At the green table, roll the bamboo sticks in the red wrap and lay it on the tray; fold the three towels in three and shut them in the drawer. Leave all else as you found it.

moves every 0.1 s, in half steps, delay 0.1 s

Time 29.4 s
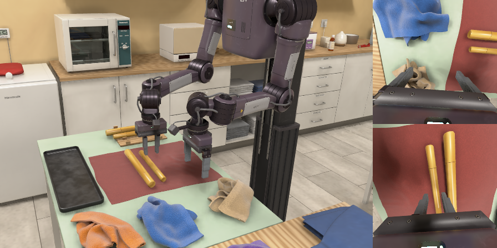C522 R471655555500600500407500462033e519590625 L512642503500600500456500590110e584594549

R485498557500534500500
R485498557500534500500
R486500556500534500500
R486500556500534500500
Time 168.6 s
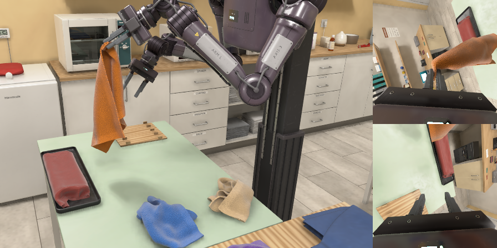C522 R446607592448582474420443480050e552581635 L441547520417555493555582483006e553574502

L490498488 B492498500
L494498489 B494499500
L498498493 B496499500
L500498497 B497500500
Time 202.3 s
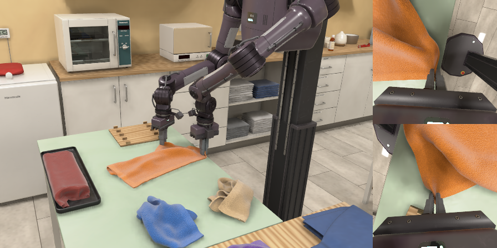C522 R479667601499600499448499415005e542586656 L523667578500600500586500552003e551556523

R511430483496526507500 L493430441496504507500e497450436
R510428484496528507500 L493428441496504507500e503450439
R508428486496528504500 L492428442496504507500e506450442
R508428486496526504500 L489428442496504507500
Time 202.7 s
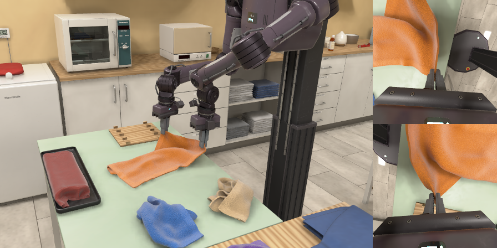C522 R481651598494600497432494427004e551588652 L520651566494600497587506549003e551547510

R501430479495520509500 L480432445496504507500
R492432470493514510500 L472434448495502509500
R488434466493512510500 L468432450492502511500
R487432468492512511500 L468432450493502513500
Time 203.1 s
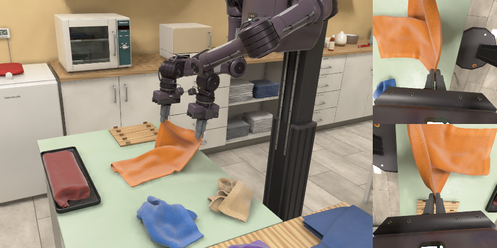C522 R480636593487599494423486438004e558589645 L515636554488599494587514547003e553536499

R489432468490510510500 L469432451495502511500e512448470
R489432468490510510500 L469432451493502510500e512450473
R489432468492512511500 L469432451492502511500e516460474
R489432468492512511500 L468432450493500513500e521460473
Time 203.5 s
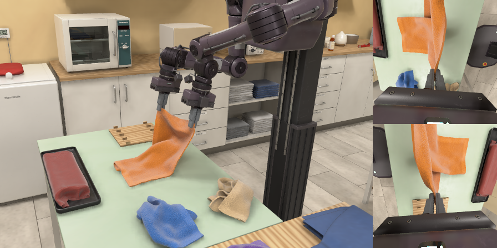C522 R477621585479597489420476445004e558588640 L508621543479597489586523544003e556525492

R489432468492510509500 L466432451495500511500e521460476
R488430469492510509500 L469432451495502511500e524460478
R489430471492512511500e472498492 L469432451493502513500
R488432469492512511500 L468430453492502511500
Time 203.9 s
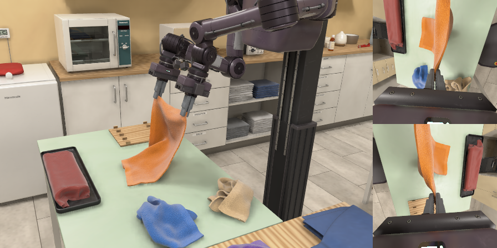C522 R474606578471594485418467454004e555588635 L500606531470594486584533543003e561516486

R477430469492506514500 L464428460492500514500
R465428470490502516500 L463428467493500516500
R461426471490500516500 L461426468492500517500
R463426470492500517500 L461426468490500516500
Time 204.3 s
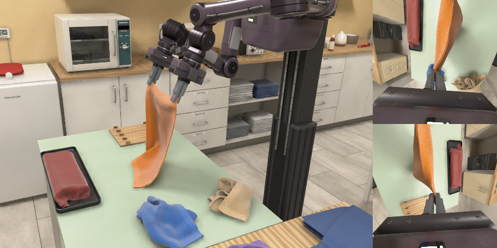C522 R468590571460590480420456460004e547587633 L492590522460590481580544540003e566509483

R461426468492500517500 L461426468490500516500
R461426471492500517500 L463426470492500517500
R463424470491500519500 L463424470492500517500e510472498
R465428472490500516500 L465430472490500516500e507472501
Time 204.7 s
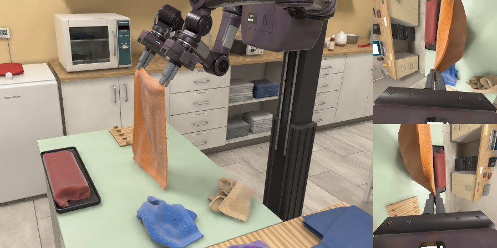C522 R459574564449583476426444463004e536583628 L483574515450583475574556537003e569503481

R478456485495500509500 L478456485
L494486497499500504500
hold
hold
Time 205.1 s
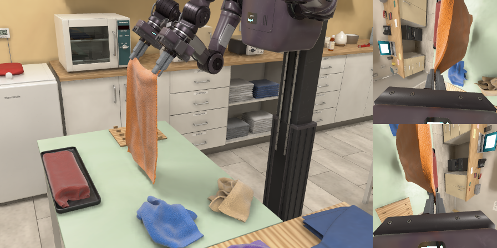C522 R455567560445579473429439465004e529580625 L479567512445579473571561535003e571499481

R503498503499500501500
hold
hold
hold
